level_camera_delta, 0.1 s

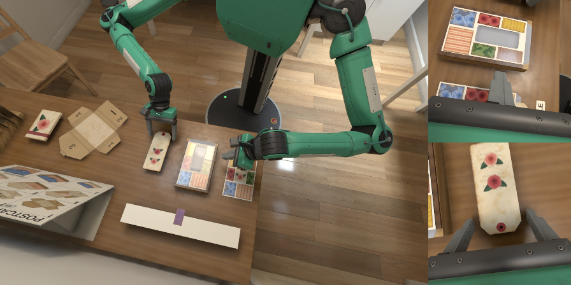R -211 743 371, -9 86 -49, -98 1 20, 88. L 40 698 259, -61 78 13, 20 0 98, 0. Base. Camera 781, 0 91 41, 100 0 0

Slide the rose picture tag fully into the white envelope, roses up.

R500500500500500500479 L500500500 B500500500
